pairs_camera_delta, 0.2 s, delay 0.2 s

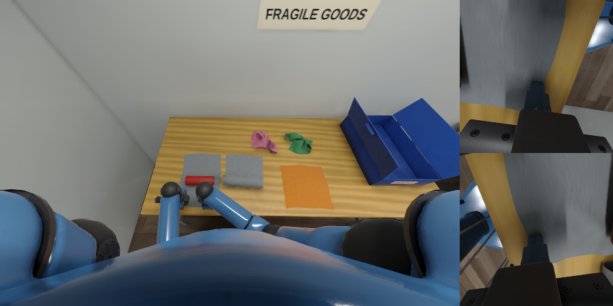R -107 276 834, 0 53 85, 2 -85 53, 0. L -249 275 835, 0 53 85, -2 85 -53, 0. Base. Head 0 58. Camera 867, 0 -53 -85

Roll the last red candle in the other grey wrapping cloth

R: position x=+1 y=-5 z=-3 rotation rx=-0.1 ry=+0.2 rz=-0.1 grip=+40 | L: position x=-1 y=-5 z=-4 rotation rx=-0.7 ry=+0.1 rz=-0.7 grip=+40 | base forward=+0 left=+0 turn_left=+0.0
